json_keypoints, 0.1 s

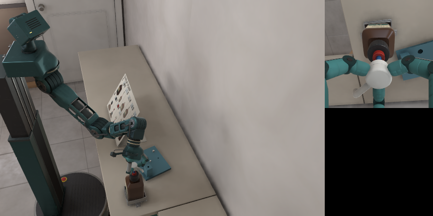R 471 -348 246, 1 0 -100, 41 91 0, 29, tips 0 -23 134, 19 11 134, -20 11 135. Base. Camera 463 -1207 1377, 12 75 -66, 99 -13 3
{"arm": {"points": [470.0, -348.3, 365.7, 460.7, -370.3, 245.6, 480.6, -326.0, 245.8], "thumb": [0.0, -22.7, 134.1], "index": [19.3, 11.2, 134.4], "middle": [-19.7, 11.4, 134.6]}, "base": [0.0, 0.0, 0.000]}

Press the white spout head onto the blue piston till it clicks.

{"arm": {"points": [469.7, -347.7, 364.1, 459.9, -369.7, 244.0, 481.1, -325.3, 244.2], "thumb": [0.0, -23.3, 133.9], "index": [20.3, 11.2, 134.4], "middle": [-20.7, 11.4, 134.6]}, "base": [0.1, 0.0, 0.000]}
